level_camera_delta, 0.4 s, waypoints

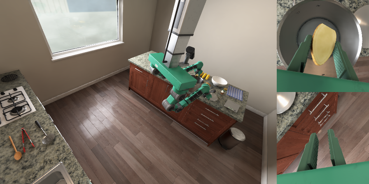R 967 930 1014, 60 79 12, 19 1 -98, 22. L 1016 917 1509, 35 91 21, 50 1 -87, 45. Base. Camera 2066, 7 66 75, 99 -10 0

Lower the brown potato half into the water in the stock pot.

R500500500 L500645497499501500495
